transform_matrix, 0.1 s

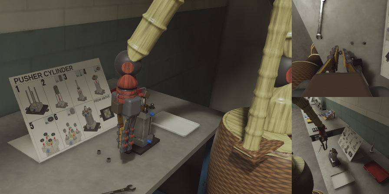R 306 390 94, 0 -1 -100, 99 15 -1, 12. Base. Camera -470 909 641, 74 -56 -37, -58 -81 9
matrix: -0.149 0.989 -0.004 0.306 0.989 0.148 -0.010 0.390 -0.009 -0.005 -1.000 0.094; gripper: 0.012
base: 0.000 0.000 0.000

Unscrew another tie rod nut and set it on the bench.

matrix: -0.147 0.989 0.001 0.306 0.989 0.147 -0.002 0.390 -0.002 0.001 -1.000 0.044; gripper: 0.009
